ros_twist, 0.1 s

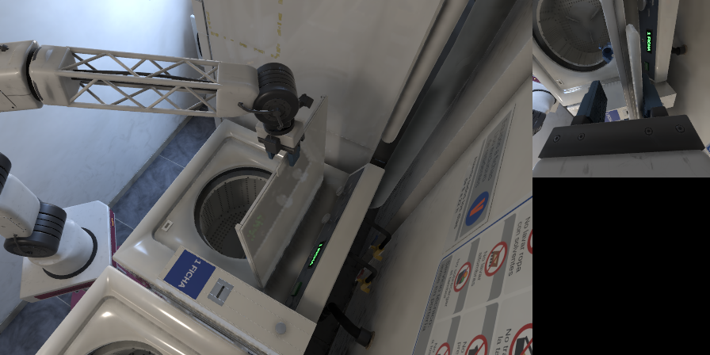R 819 -192 1328, 12 -12 -99, 70 -70 17, 47. Camera 645 -640 2007, 14 50 -85, 96 -27 0

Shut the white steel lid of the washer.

twist: {linear: {x: -0.159, y: 0.156, z: -0.064}, angular: {x: -0.23, y: -0.24, z: -0.01}}
gripper: {position: 0.047}
